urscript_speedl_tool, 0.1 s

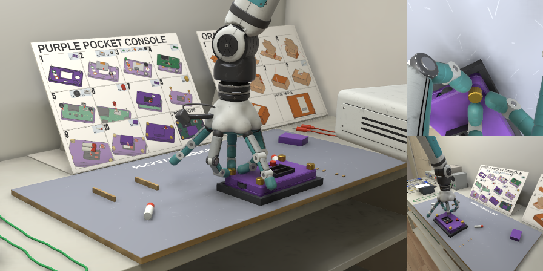R 61 379 1182, 0 100 0, 62 0 79, 23, tips 0 -20 132, 113 -37 129, 12 16 133, -11 16 132, -113 -37 129. Base. Camera 424, 1 25 97, 100 -2 0

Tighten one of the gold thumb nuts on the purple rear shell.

speedl(in_tool([-0.004, -0.002, 0.003, 0.00, 0.00, 0.00]), a=5)
rq_move(217)
set_thumb([0.000, 0.000, 0.000])
set_index([0.000, 0.000, 0.000])
set_middle([0.000, 0.000, 0.000])
set_ring([0.000, 0.000, 0.000])
set_little([0.000, 0.000, 0.000])
set_base([0.000, 0.000, 0.00])
